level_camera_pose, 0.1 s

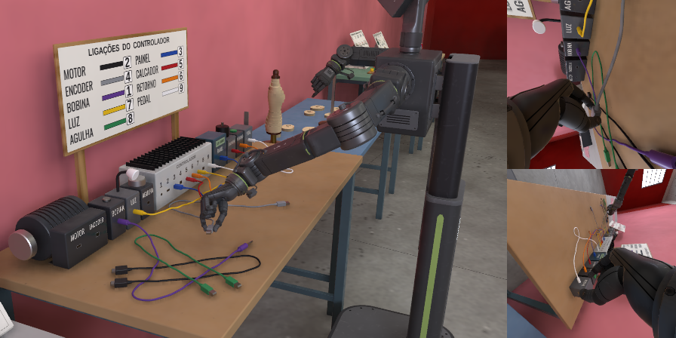R 260 428 2172, -55 81 18, -31 0 -95, 14, tips 12 21 104, 13 58 105, 6 36 62, -8 34 55, -18 33 50. L -96 590 1240, -9 70 -70, 100 3 -9, 3, tips 12 -28 104, 14 -50 105, 6 -37 54, -8 -34 48, -18 -34 43. Base. Camera 652, 1 33 94, 100 -2 0
R565607793445581518469500405014t500500500i500500500m500500500r500500500l500500500 L476647560491570430600503491003t500500500i500500500m500500500r500500500l500500500 B500500500

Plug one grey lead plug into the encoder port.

Ri500499500l501500499 L476646560492570430600503491000t502488496i501511496r500500499l500500499
